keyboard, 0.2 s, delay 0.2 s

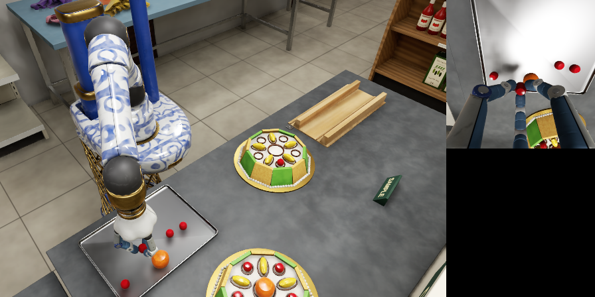R -186 736 432, -1 100 0, 96 1 30, 17, tips 0 -17 147, 14 8 147, -15 8 146. Base. Camera 1675, 1 69 73, 100 -1 0

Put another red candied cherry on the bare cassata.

> d33 r2 w44 x15 thumb 0 1 0 index 0 0 -1
